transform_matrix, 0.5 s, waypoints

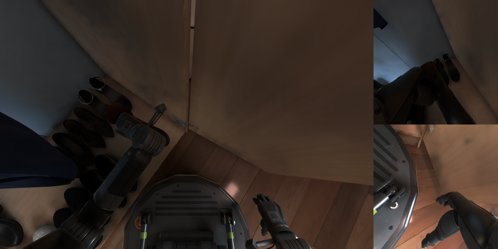R 113 -288 171, -34 -13 -93, 94 1 -34, 96, tips 15 -12 123, 21 104 125, 4 106 125, -13 106 122, -28 102 104. L 472 207 247, 20 9 -98, -45 -88 -17, 1, tips 15 -43 123, 22 -60 125, 1 -58 125, -10 -40 58, -21 -40 53. Base. Head 0 46. Camera 311 0 873, 24 0 -97, 0 -100 0
right matrix: -0.053 0.940 -0.337 0.113 0.992 0.010 -0.128 -0.288 -0.117 -0.341 -0.933 0.171; gripper: 0.096; thumb: 0.015 -0.012 0.123; index: 0.021 0.104 0.125; middle: 0.004 0.106 0.125; ring: -0.013 0.106 0.122; little: -0.028 0.102 0.104
left matrix: 0.871 -0.447 0.203 0.472 -0.470 -0.878 0.086 0.207 0.140 -0.171 -0.975 0.247; gripper: 0.001; thumb: 0.015 -0.043 0.123; index: 0.022 -0.060 0.125; middle: 0.001 -0.058 0.125; ring: -0.010 -0.040 0.058; little: -0.021 -0.040 0.053
base: 0.000 0.000 0.000
head: -0.002 0.804

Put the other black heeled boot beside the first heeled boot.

right matrix: -0.053 0.940 -0.337 0.113 0.992 0.010 -0.126 -0.288 -0.115 -0.341 -0.933 0.171; thumb: 0.016 -0.012 0.123; index: 0.021 0.105 0.125; little: -0.028 0.104 0.102
left matrix: 0.871 -0.447 0.203 0.470 -0.471 -0.878 0.089 0.203 0.138 -0.173 -0.975 0.357; gripper: 0.000; thumb: 0.019 -0.076 0.104; index: 0.021 -0.042 0.117; middle: 0.005 -0.040 0.115; ring: -0.011 -0.043 0.055; little: -0.022 -0.042 0.051
